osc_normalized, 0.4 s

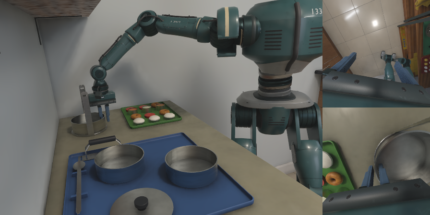R 107 -733 36, 0 0 -100, 54 -84 0, 16. L 380 373 241, 0 0 -100, 0 -100 0, 110. Base. Camera 1015 -265 388, -93 -21 -30, -20 98 -7

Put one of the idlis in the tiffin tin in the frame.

[-0.002, 0.002, 0.092, -0.011, 0.006, 0.000, 0.71, 0.000, 0.000, 0.000, 0.000, 0.000, 0.000, -1.00, 0.000, 0.000, 0.000]
